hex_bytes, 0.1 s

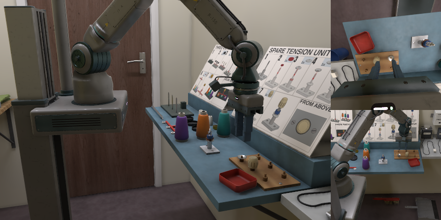R 215 263 737, 0 100 1, -24 -1 97, 34. Base. Camera 365, 0 25 97, 100 1 0

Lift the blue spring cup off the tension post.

8588E17BD800800800B17800800800
